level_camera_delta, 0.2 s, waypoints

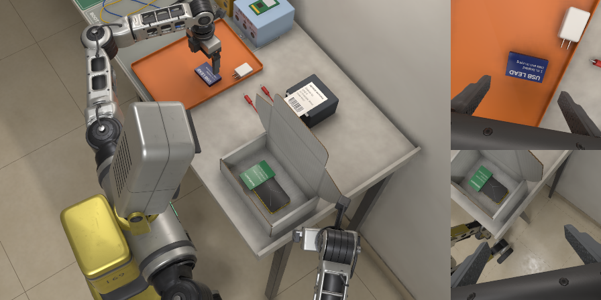R 217 1201 425, 3 91 42, 100 0 -8, 110. L -68 1350 1048, 0 100 0, 62 0 -78, 101. Base. Camera 1450, 0 88 48, 100 0 0

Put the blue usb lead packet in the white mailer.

L502509501 B500500500
